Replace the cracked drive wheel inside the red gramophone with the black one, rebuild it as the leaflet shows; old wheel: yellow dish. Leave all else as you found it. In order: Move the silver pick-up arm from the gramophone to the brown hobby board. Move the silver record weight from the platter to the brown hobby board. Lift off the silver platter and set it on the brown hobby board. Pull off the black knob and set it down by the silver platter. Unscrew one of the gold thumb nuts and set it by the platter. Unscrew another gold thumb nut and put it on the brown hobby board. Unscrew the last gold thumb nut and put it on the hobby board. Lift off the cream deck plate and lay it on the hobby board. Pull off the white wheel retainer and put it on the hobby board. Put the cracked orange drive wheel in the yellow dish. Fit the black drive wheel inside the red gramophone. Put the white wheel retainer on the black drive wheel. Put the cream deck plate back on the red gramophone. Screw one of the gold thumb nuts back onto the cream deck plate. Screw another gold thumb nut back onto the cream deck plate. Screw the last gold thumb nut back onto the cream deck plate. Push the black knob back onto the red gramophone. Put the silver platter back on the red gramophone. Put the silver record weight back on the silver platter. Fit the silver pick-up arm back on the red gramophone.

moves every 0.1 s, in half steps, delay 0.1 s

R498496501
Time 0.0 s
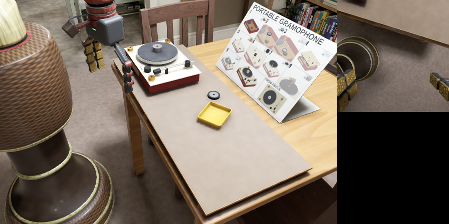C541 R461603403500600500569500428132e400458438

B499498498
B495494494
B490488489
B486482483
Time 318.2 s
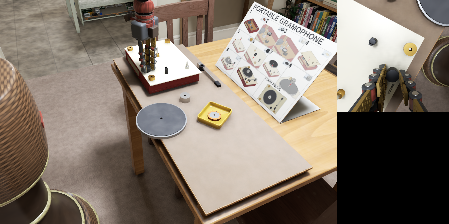C541 R478636475500600500441500419024e423486437

R497514497
hold
hold
R497506497500500500500
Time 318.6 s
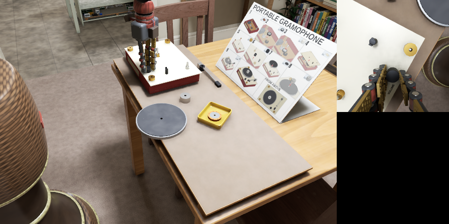C541 R478636475500600500441500419024e424486438

R497498497500500500514
R497496497
hold
hold
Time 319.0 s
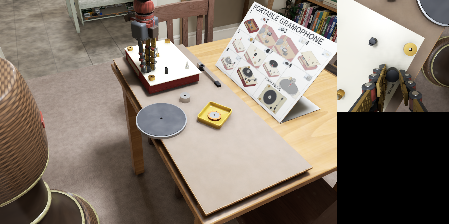C541 R478636475500600500441500419024e423486437

hold
hold
R499496498
hold
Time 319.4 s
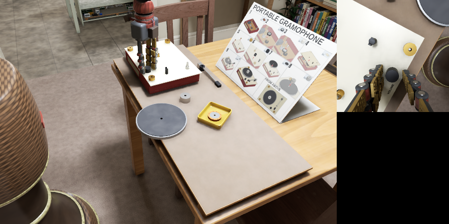C541 R478636474500600500441500419038e423486437

hold
hold
R499478498
R499460496500500500488
R500454492503502495500
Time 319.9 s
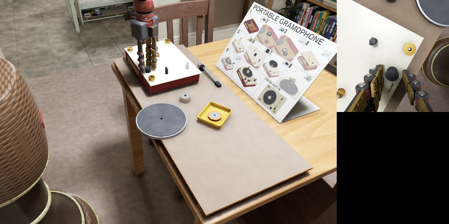C541 R478634475500600500441500419038e422485437

R501462481506506492500
R511474456510514485500
R522486430515522477500
R540498412517530471500
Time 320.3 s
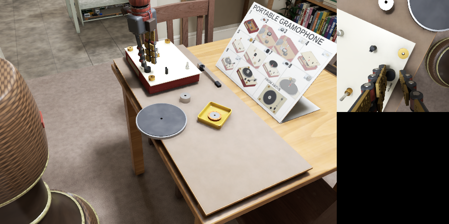C541 R479627468509599505436510424026e417478431

R556504408518534468500
R569508411518534466500
R574510415518532466500
R570512423516528469500
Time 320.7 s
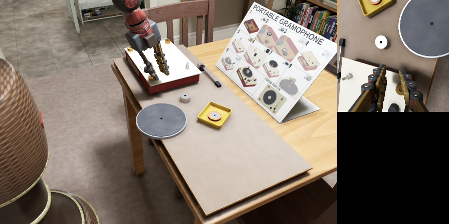C541 R492629450533593514425535444026e416476420

R562512425515526471500
R558512416514526469500
R552514403515526465500
R537516401513516463500
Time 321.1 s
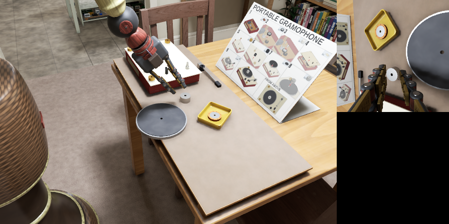C541 R506632432558580516427559467026e422483410

R519516410514498467500
R499516419514478474500
R480518427515462477500
R460516430515456479500
